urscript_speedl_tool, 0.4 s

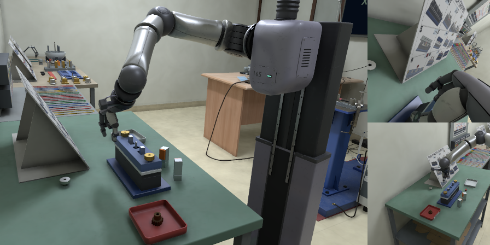R -198 309 798, 0 100 0, -70 0 71, 25, tips 12 13 104, 13 65 105, 5 37 62, -8 34 56. Base. Camera 436, 2 31 95, 100 -5 0

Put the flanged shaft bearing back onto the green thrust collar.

speedl(in_tool([0.092, 0.022, 0.040, -0.01, 0.00, -1.79]), a=5)
rq_move(175)
set_thumb([0.000, 0.000, 0.000])
set_index([0.000, 0.000, 0.000])
set_middle([0.000, 0.000, 0.000])
set_ring([0.000, 0.000, 0.000])
set_base([0.000, 0.000, 0.000])
